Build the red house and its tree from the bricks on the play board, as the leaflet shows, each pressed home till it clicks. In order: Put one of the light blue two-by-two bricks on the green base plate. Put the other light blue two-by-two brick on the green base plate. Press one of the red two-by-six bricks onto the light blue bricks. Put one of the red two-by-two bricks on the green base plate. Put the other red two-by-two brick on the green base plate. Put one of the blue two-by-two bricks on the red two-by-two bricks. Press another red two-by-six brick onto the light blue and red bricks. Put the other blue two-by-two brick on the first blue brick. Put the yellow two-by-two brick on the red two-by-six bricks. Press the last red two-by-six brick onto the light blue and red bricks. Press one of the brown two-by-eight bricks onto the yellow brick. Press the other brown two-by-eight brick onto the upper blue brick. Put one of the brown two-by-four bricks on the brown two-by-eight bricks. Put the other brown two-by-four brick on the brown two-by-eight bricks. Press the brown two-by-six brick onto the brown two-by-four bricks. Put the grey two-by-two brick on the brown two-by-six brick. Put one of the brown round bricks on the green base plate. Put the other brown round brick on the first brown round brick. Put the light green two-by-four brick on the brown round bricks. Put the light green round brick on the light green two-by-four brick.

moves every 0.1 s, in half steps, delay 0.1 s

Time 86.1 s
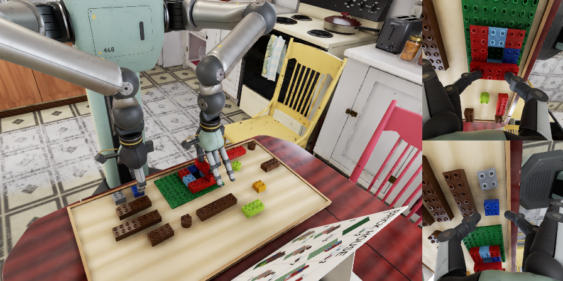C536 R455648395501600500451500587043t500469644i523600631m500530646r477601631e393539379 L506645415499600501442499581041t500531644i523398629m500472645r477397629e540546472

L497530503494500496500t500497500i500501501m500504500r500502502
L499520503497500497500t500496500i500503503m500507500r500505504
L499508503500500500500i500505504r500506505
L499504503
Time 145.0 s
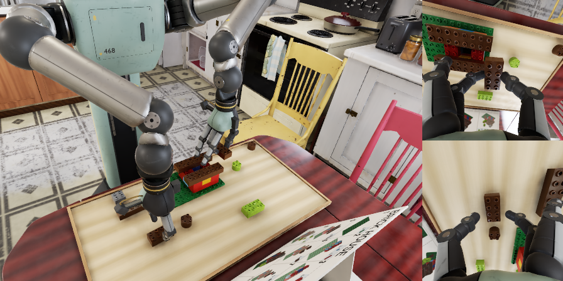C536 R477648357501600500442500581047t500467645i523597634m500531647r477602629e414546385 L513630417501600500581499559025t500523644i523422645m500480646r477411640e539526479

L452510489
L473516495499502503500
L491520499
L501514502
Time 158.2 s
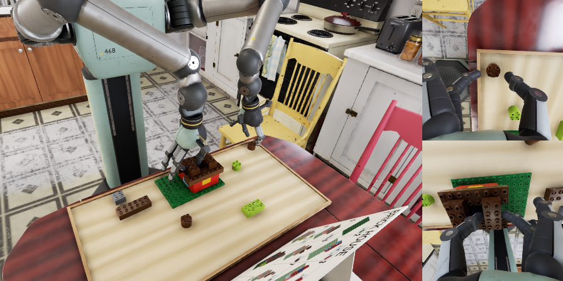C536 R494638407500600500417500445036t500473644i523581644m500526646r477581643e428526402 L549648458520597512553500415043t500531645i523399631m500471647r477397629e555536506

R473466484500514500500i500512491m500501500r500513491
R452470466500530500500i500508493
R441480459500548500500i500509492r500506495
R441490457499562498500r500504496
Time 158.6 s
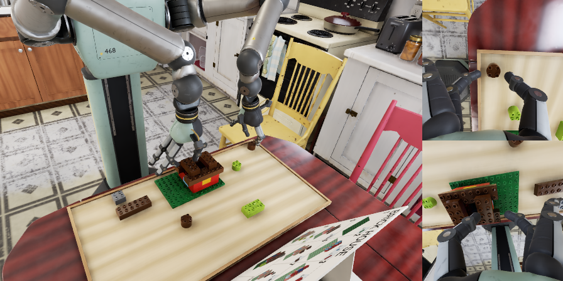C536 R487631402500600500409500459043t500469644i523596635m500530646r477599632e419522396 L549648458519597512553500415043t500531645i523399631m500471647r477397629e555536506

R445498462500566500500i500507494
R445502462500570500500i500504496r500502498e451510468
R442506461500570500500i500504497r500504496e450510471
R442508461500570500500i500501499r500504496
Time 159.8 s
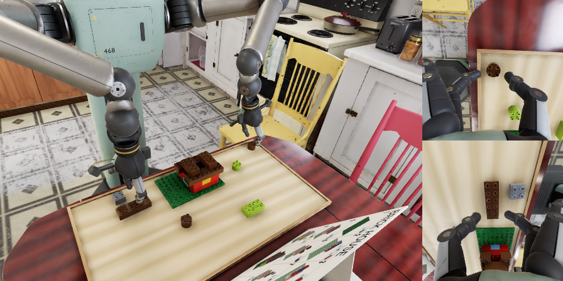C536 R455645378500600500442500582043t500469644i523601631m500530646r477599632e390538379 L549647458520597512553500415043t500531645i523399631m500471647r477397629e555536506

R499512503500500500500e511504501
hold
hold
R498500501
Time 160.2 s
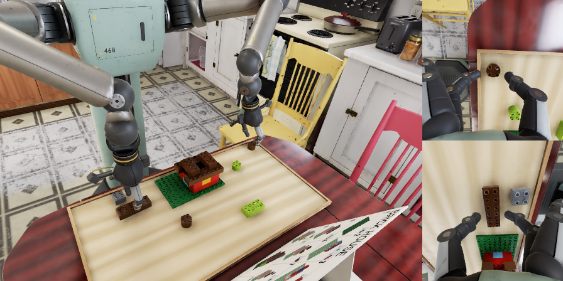C536 R455648378500600500443500582043t500469644i523601631m500530646r477599632e391538379 L549648458520597512553500415043t500531645i523399631m500471647r477397629e555536506

hold
hold
hold
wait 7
R501508504
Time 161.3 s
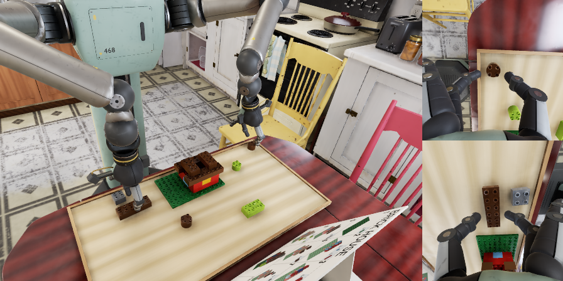C536 R455648378500600500443500582043t500469644i523601631m500530646r477599632e391538379 L549648458520597512553500415043t500531645i523399631m500471647r477397629e555536506

R503520503500502500500
R503526501
R501526502
R499518503
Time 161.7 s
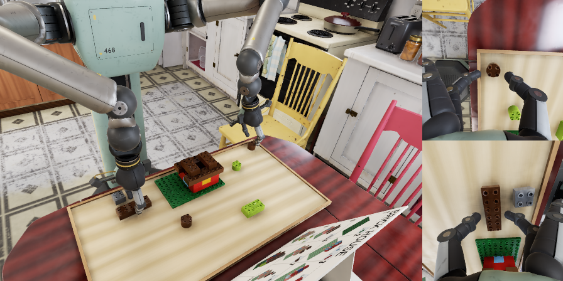C536 R456653379500600500443500582043t500469644i523601631m500530646r477599632e393541379 L549648458520597512553500415043t500531645i523399631m500471647r477397629e555536506

hold
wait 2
Rt500503501i500502498m500497501r500503497
Rt500506501m500494501
Rt500509500m500491500
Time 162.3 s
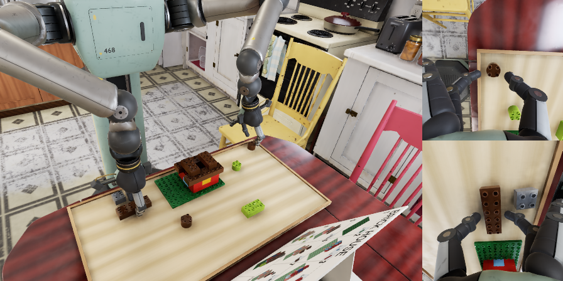C536 R456654379500600500443500582041t500470645i523601631m500528647r477599632e393542379 L549648458520597512553500415043t500531645i523399631m500471647r477397629e555536506

Rt500503499i500502498m500496499
Rt500511497i500500499m500484495r500502498
Rt500501500i500502498m500499500r500504496
Rt500509498i500501499m500487496r500503497
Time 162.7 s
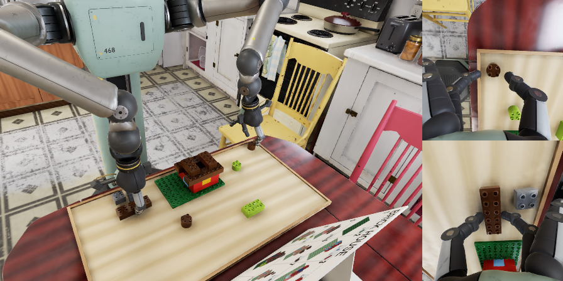C536 R456654379500600500443500582028t500475644i523600632m500522646r477598633e393542379 L549648458520597512553500415043t500531645i523399631m500471647r477397629e555536506

Rt500518494i500499500m500474489r500501500
Rt500525490i500496503m500464482r500497502
Ri500495504r500495504
R498490501t500525489i500496503m500465482r500494505
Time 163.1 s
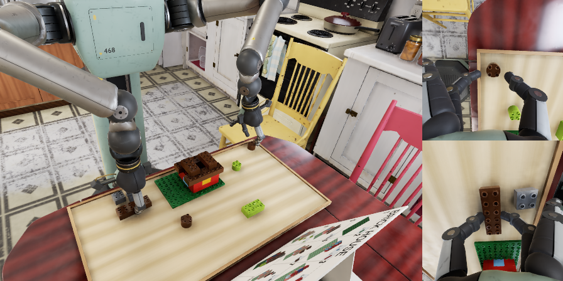C536 R456654379500600500443500582025t500477644i523593637m500520646r477596635e393542379 L549648458520597512553500415043t500531645i523399631m500471647r477397629e555536506

R501476502r500493505
R506454506i500498501r500495503
R518432515
R535420528t500524490i500498501r500496502
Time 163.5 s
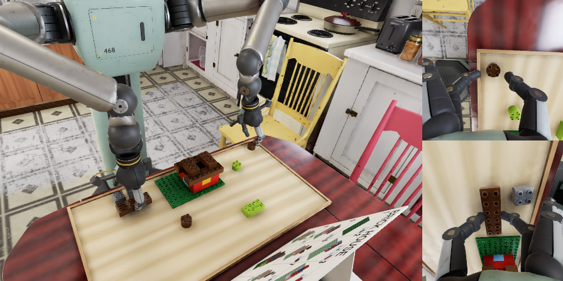C536 R456649379500600500443500582025t500478644i523590639m500520646r477589640e392539379 L549648458520597512553500415043t500531645i523399631m500471647r477397629e555536506

R558418546i500496502r500495503e547454526
R577428558500502500500i500495503r500494503
R588444565
R594460571i500495502r500496502
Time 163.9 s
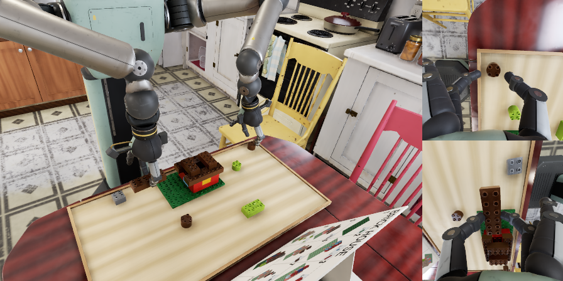C536 R471631390500600500444500583025t500478644i523585642m500520646r477583643e405529386 L549648458520597512553500415043t500531645i523399631m500471647r477397629e555536506

R597472572i500497501r500496502
R589484569500502500500i500497501
R576492561i500496502e579502551
R561498549 L496498501
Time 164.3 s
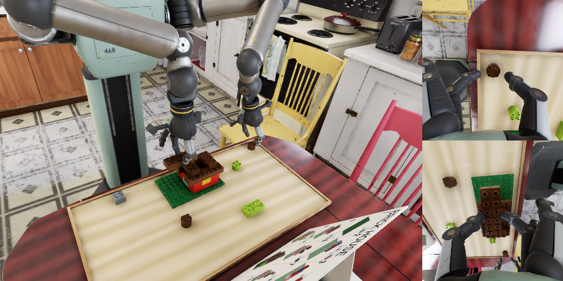C536 R491626405500600500445500583025t500478644i523581644m500520646r477579645e424529397 L549648458520597512553500415043t500531645i523399631m500471647r477397629e555536506

R546504535
R526514521
R510520509
R499518503
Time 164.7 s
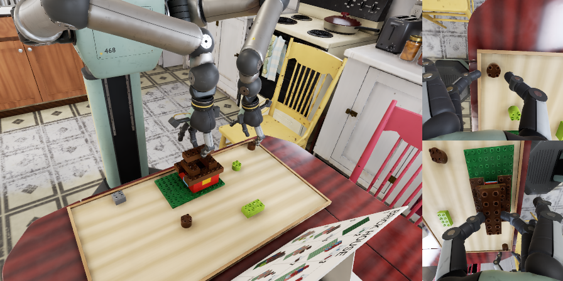C536 R501628412500600500445500583025t500478644i523578645m500520646r477579645e431531402 L549648459520597512553500415043t500531645i523399631m500471647r477397629e555536506

R496510499
R496504499
hold
hold
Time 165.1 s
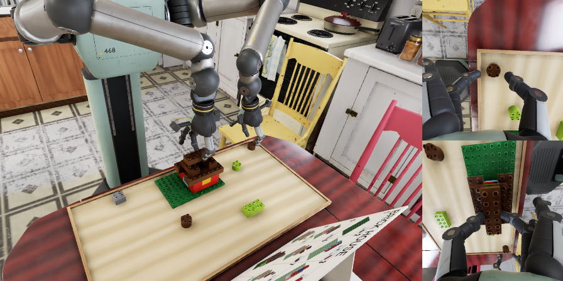C536 R501630412500600500445500583025t500478644i523578645m500520646r477579645e431532401 L549648458520597512553500415043t500531645i523399631m500471647r477397629e555536506

hold
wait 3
R496502501
R499506503
R499506503
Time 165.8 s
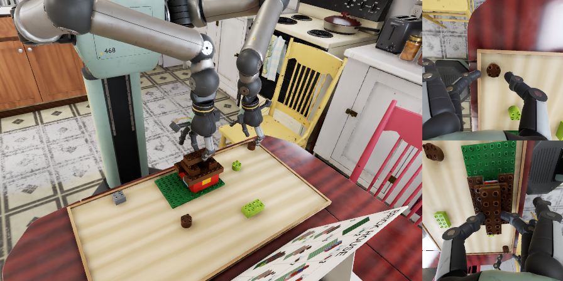C536 R501631412500600500445500583025t500478644i523578645m500520646r477579645e432533401 L549648458520597512553500415043t500531645i523399631m500471647r477397629e555536506

R498506501
R496506501
R496506501
R498504501
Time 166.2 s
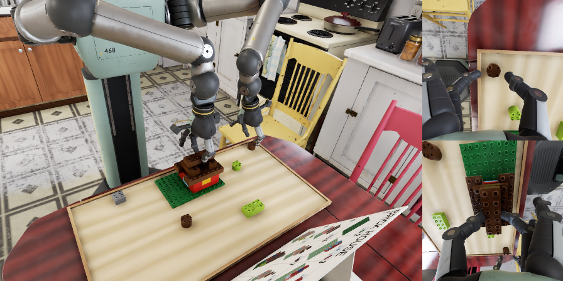C536 R501633412500600500445500583025t500478644i523578645m500520646r477579645e432534401 L549648458520597512553500415043t500531645i523399631m500471647r477397629e555536506

R498504501
hold
R496504501
hold
hold
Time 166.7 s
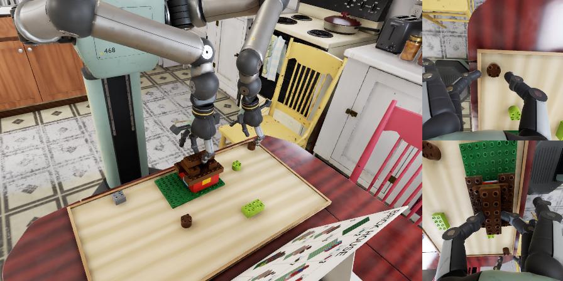C536 R501633412500600500445500583025t500478644i523578645m500520646r477579645e432534401 L549648459520597512553500415043t500531645i523399631m500471647r477397629e555536506

hold
R498502501t500513496m500481493
R498500501t500501500m500499500
Rt500499500m500501500
R496500501
Rt500499500
R496498501t500499500m500500499
R496496501t500495500i500502499m500504500r500502499
R498492501t500492500i500513493m500507500r500512493
R498478501i500518489r500516490
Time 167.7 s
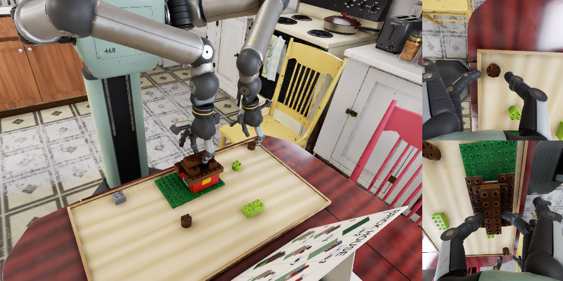C536 R501633412500600500445500583033t500473645i523579645m500524646r477580645e432534401 L549648458520597512553500415043t500531645i523399631m500471647r477397629e555536506

R498468501500504500500t500497500i500518488m500504501r500516490
R496472499500518500500i500513491r500512492
R496484501500538500500i500508494r500509493
R498494501500556500500i500504496
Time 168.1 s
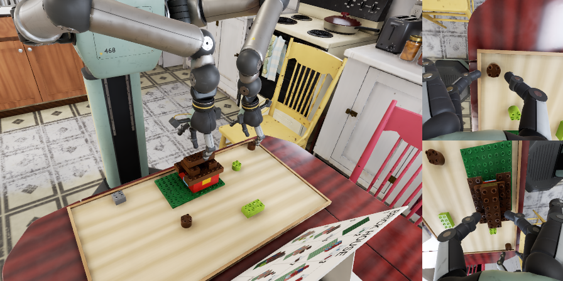C536 R501627412500600500457500591043t500469645i523600631m500530647r477600632e431532401 L549648459520597512553500415043t500531645i523399631m500471647r477397629e555536506

R498498501500568500500i500502498e503500503
R498498501500572500500r500504497
R498498501499572498500e503500503
R498500501499574498500r500503497e503500503
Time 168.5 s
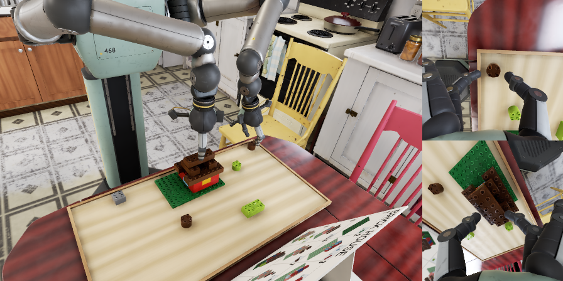C536 R501627412500600500509500600043t500469645i523602629m500530647r477602630e431532401 L549648459520597512553500415043t500531645i523399631m500471647r477397629e555536506

R498498501500574500500r500501499
R498498501500574500500e506500504
R497498499500574500500
R498498501500574500500e503500503
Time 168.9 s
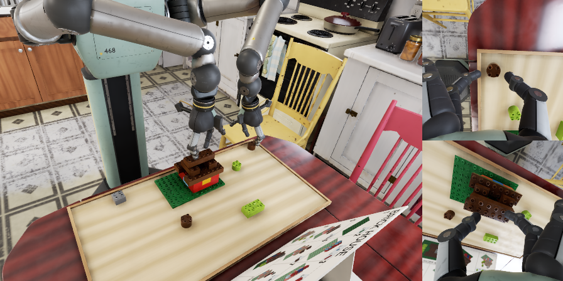C536 R501627411500600500561500579043t500469645i523602629m500530647r477603629e431532401 L549648458520597512553500415043t500531645i523399631m500471647r477397629e555536506

R498500501500570500500e503500503
R498498501499542498500
R496498501
hold
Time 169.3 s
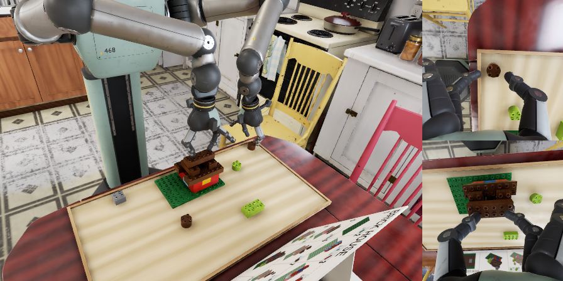C536 R501627412500600500583500555043t500469645i523602629m500530647r477603629e431532401 L549648459520597512553500415043t500531645i523399631m500471647r477397629e555536506

R498498501500500500500
R498498501
hold
hold
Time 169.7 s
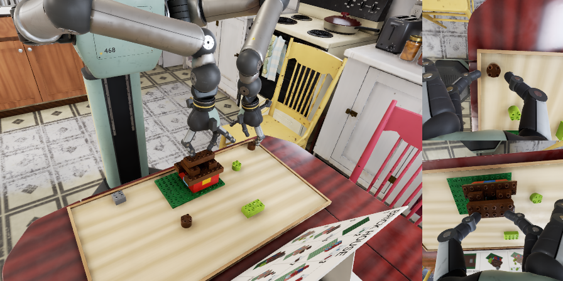C536 R501627411500600500583500555043t500469645i523602629m500530647r477603629e431532401 L549648458520597512553500415043t500531645i523399631m500471647r477397629e555536506

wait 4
R496500501
R494504502
R494506502
R496508501
R499516503
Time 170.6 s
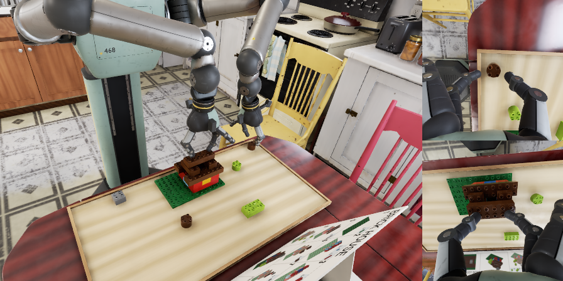C536 R501628412500600500583500555043t500469645i523602629m500530647r477603629e431533401 L549648458520597512553500415043t500531645i523399631m500471647r477397629e555536506

R499524503499500503500
R498526501
R498528501499500503500
R496526499500500500500t500501501m500503502
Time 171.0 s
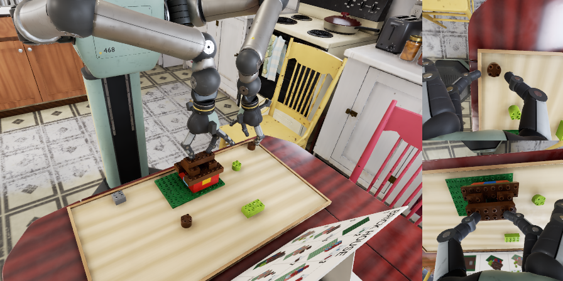C536 R501630412499600499583501555041t500468644i523602629m500527645r477603629e433534402 L548647459520597512553500415043t500531645i523399631m500471647r477397629e555536506

R496524499502500499500m500505502
R496524499503500497500t500502500m500500501r500499501
R496522499505500496500t500505500i500496504m500494500r500496504
R496514499504500499500t500507499i500494505m500490498r500494505
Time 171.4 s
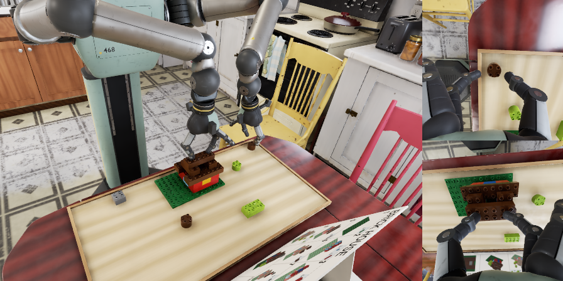C536 R501630412501600500583500555041t500468644i523602629m500527645r477602629e431535400 L549648459520597512553500415043t500531645i523399631m500471647r477397629e555536505

R496506501500500500500i500494505m500490498r500494505
R499502503i500494505m500492499r500494505
R498500501500500500500t500503500i500494505m500495500r500494505
Rt500502500i500493505m500498500r500494504
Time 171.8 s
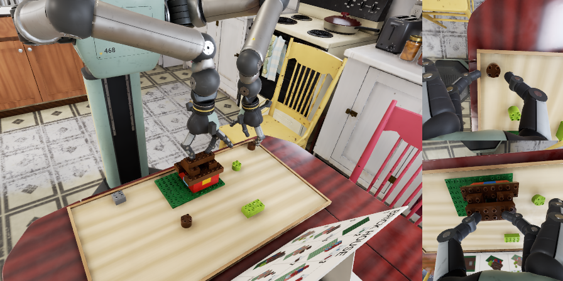C536 R501630412500600500583500555036t500470644i523596635m500524645r477596635e432534401 L549648458519597512553500415043t500531645i523399631m500471647r477397629e555536506

Rt500501500i500499501m500500501r500499501
Rt500500501i500503498m500501500r500503498
Rt500499501r500503498
R496500501t500500501i500503497m500503501r500503498
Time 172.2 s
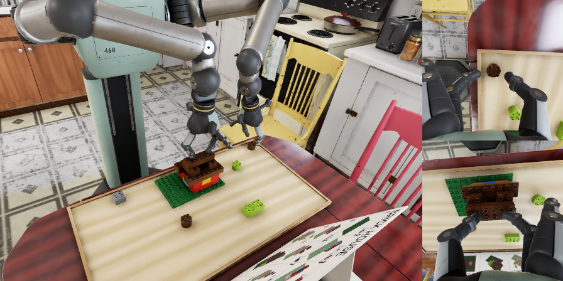C536 R501630412500600500583500555037t500470644i523595636m500525646r477595636e432534401 L549648458520597512553500415043t500531645i523399631m500471647r477397629e555536506

R496490501i500504497m500503501r500503497
R493478498t500498501i500507494m500505501r500504497
R481474494500498500500t500497500i500508493m500505500r500504496
R464478487500492500500t500497500i500507494r500505496e469478483
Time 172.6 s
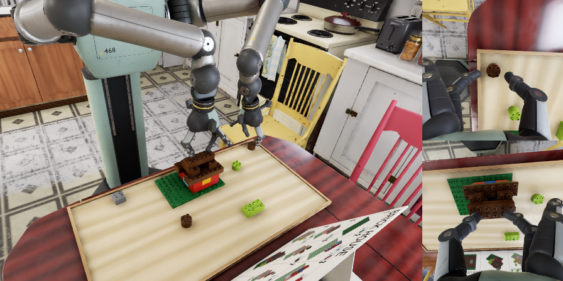C536 R500627411500600500583500555041t500469645i523598634m500528647r477596635e431533401 L549648458519597512553500415043t500531645i523399631m500471647r477397629e555536506

R441488476500474500500i500504496e450476471
R424494469500454500500i500504496e434478463
R417500467502440499500i500501498r500504496e431478465
R414502466500432500500i500501499r500503497
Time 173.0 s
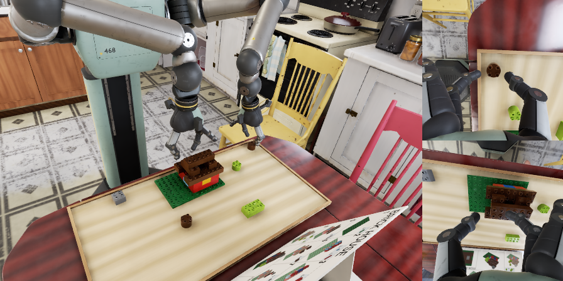C536 R485625405500600500562500578047t500467645i523602629m500531646r477600632e416526393 L549648458519597512553500415043t500531645i523399631m500471647r477397629e555536506

R417506467500430500500r500503497
R417510467501428502500
R419512469501430502500
R421514468500430500500e438488485
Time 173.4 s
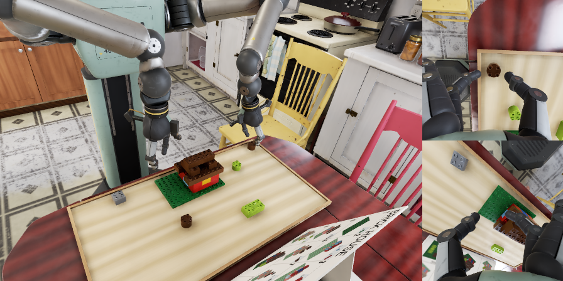C536 R467628398500600500514500599047t500467645i523603629m500531646r477599632e401523387 L549648458519597512553500415043t500531645i523399631m500471647r477397629e555536506

R421520468500430500500e439490487
R421526468500428500500e440500487
R422536470500428500500e437526477
R427546472500434500500e440546472
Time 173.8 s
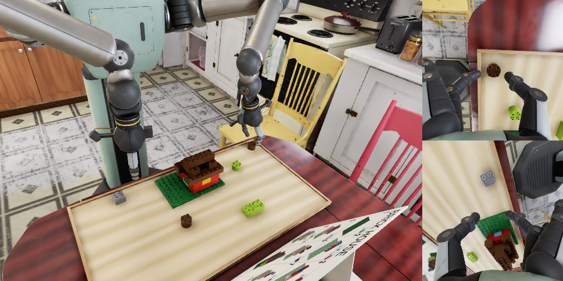C536 R451634391501600500461500592047t500467645i523603629m500531646r477599632e387524383 L549648459519597512553500415043t500531645i523399631m500471647r477397629e555536506

R441558476498452501500e454560471
R461564484498472501500
R478552493500486500500
R494530500
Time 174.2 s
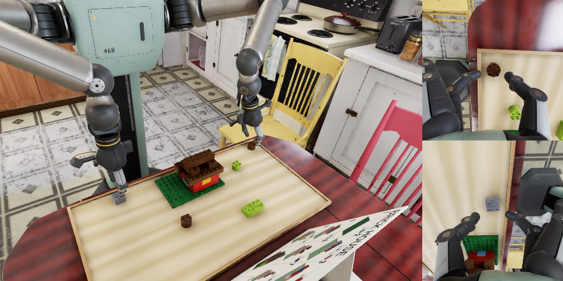C536 R442646386500600500439500579047t500467645i523603629m500531646r477599632e380534379 L549648458520597512553500415043t500531645i523399631m500471647r477397629e555536506

R499512503
hold
hold
hold
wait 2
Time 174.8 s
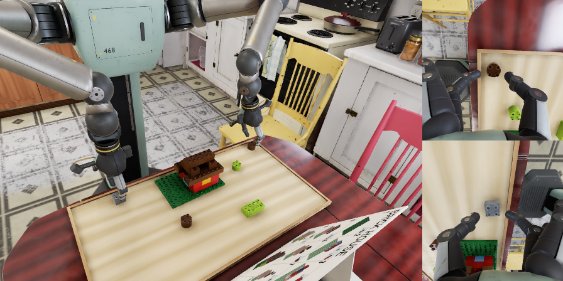C536 R442648387501600500439500579047t500467645i523603629m500531646r477599632e380535379 L549648458520597512553500415043t500531645i523399631m500471647r477397629e555536506

hold
R500510500t500501500m500499500
R500522500t500505499i500498502m500492499r500502498e506528494
R500528500t500501500i500500501m500499500r500504497e503540490
R497528499t500504499i500499501m500494499r500503497e506534494
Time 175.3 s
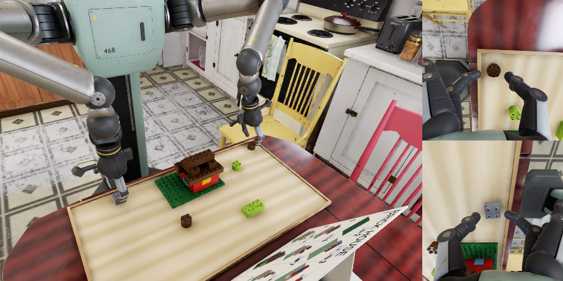C536 R442652386500600500439500579041t500469645i523602629m500527646r477599632e381540377 L549648458520597512553500415043t500531645i523399631m500471647r477397629e555536506

R498516501t500500501i500500499m500502500r500504496e503518497
Rr500502498
Ri500504497m500503501
Ri500502498
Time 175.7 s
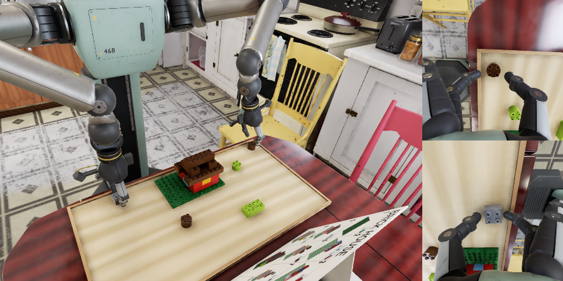C536 R442654386500600500439500579042t500469645i523599632m500529646r477603629e381542377 L549648458520597512553500415043t500531645i523399631m500471647r477397629e555536506

Ri500504497
hold
Rt500503500i500501499m500498500
Rt500506500m500494500
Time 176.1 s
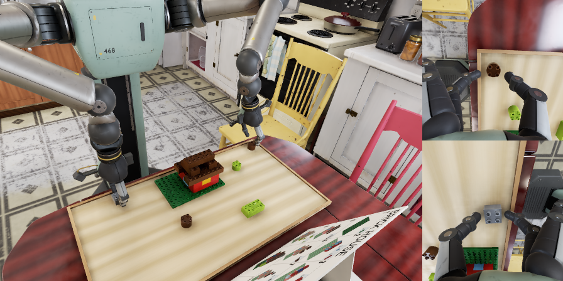C536 R442654386500600500439500579042t500469645i523602630m500529647r477603629e381542377 L549648458520597512553500415043t500531645i523399631m500471647r477397629e555536506

Rm500491500
Rt500506500m500495500
Rt500506500m500495500
Rt500505498i500502498m500493498
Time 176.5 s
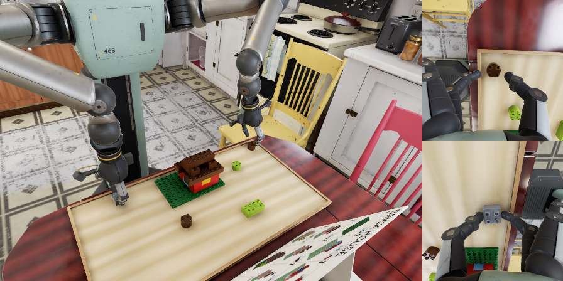C536 R442654386500600500439500579030t500475646i523601631m500523647r477603629e381542377 L549648458520597512553500415043t500531645i523399631m500471647r477397629e555536506

Rt500514495i500499500m500479492r500495504
Rt500522491i500496503m500467484r500494505
R498496501t500524489i500494505m500464481r500494505
R499484503t500525489i500495504m500464481r500494505
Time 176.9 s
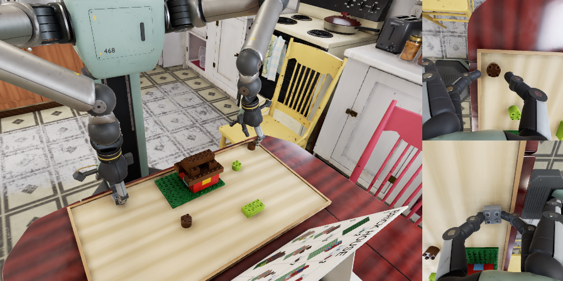C536 R442654386500600500439500579025t500477645i523595636m500521646r477598632e381542377 L549648458520597512553500415043t500531645i523399631m500471647r477397629e555536506

R501466504i500497502r500494505
R511442507t500524490i500497502r500493505
R527422512500502500500r500493504
R550414523i500497502r500493504
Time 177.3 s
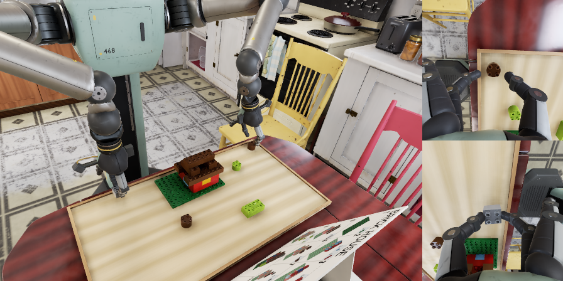C536 R445643388501600500440501580025t500478644i523590639m500521646r477590639e380536378 L549648458520597512553500415043t500531645i523399631m500471647r477397629e555536506

R573416534501504502500i500497502r500493504e565452522
R588430542501504502500i500497502r500493504e583460526
R600444544500504500500m500463481r500493504e593470531
R605456546500504500500
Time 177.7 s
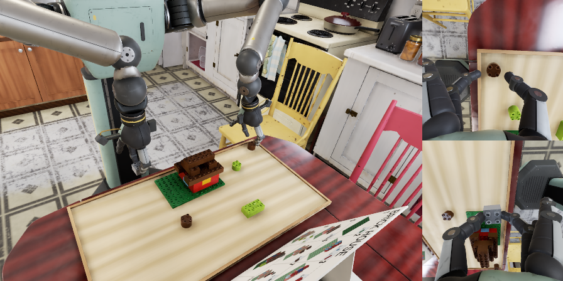C536 R464627396500600500442500581025t500478644i523587641m500521646r477582643e396527384 L549648458520597512553500415043t500531645i523399631m500471647r477397629e555536506

R608466550500504500500
R609476551
R611482551499504498500
R595490543
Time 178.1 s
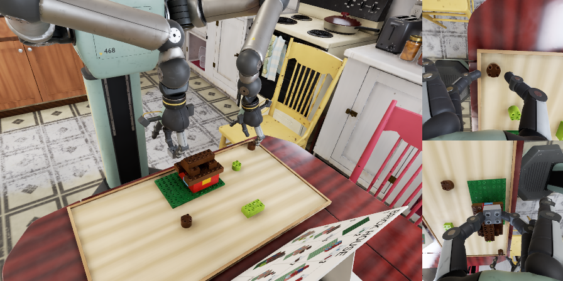C536 R488621407500600500444500583025t500478644i523587641m500521646r477579645e419526395 L549648458520597512553500415043t500531645i523399631m500471647r477397629e555536506

R578498537
R558504529
R541510520
R520514510
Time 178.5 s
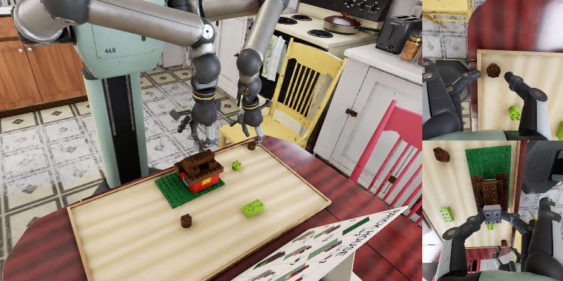C536 R503622413500600500445500583025t500478644i523587641m500521646r477579645e432529404 L549648459520597512553500415043t500531645i523399631m500471647r477397629e555536506

R505518502
R497514499
R496508499
hold
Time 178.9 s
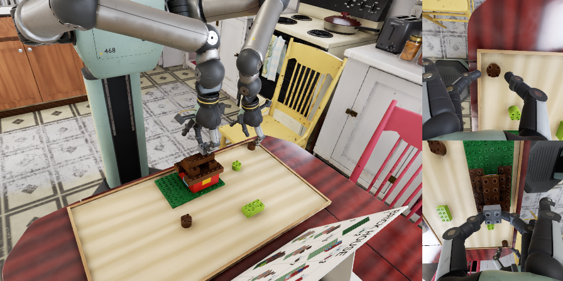C536 R504626413500600500445500583025t500478644i523587641m500521646r477579645e433531404 L549648458520597512553500415043t500531645i523399631m500471647r477397629e555536506

hold
hold
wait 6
R496502501
R496506501
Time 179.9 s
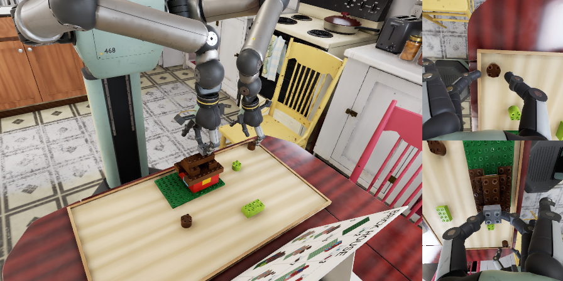C536 R504626413500600500445500583025t500478644i523587641m500521646r477579645e433531404 L549648458520597512553500415043t500531645i523399631m500471647r477397629e555536506

R496508501
R496508501
R496506501
R496506501
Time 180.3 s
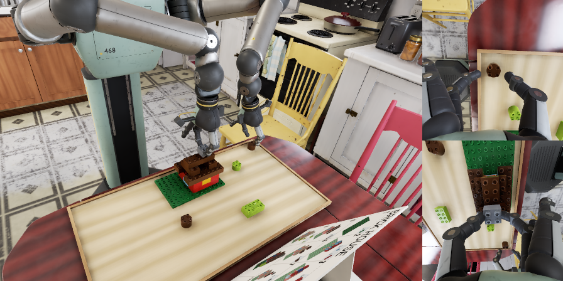C536 R503628414500600500445500583025t500478644i523587641m500521646r477579645e433532403 L549648458520597512553500415043t500531645i523399631m500471647r477397629e555536506

R496508501e506502504
R496512501
R496516501
R496520501
